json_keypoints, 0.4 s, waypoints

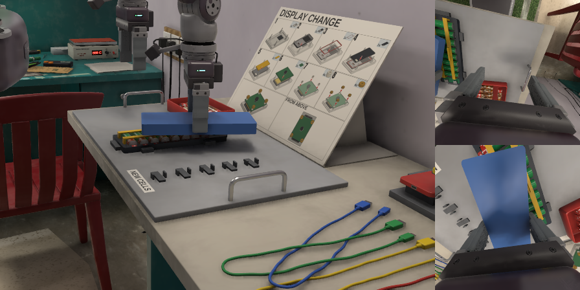R 461 -18 67, 0 -1 -100, 24 97 -1, 83. L 389 229 143, -1 0 -100, -7 100 0, 94. Base. Camera 115 -939 363, 37 87 -33, 92 -38 4
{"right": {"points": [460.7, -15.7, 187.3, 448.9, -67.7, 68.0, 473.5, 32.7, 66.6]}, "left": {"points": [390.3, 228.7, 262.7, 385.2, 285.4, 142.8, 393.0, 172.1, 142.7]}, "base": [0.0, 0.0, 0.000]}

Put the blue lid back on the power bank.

{"right": {"points": [422.5, 32.6, 187.5, 424.6, -12.1, 68.2, 418.9, 73.6, 66.9]}, "left": {"points": [390.0, 229.3, 262.7, 385.0, 285.9, 142.7, 392.8, 172.6, 142.7]}, "base": [0.0, 0.1, 0.000]}
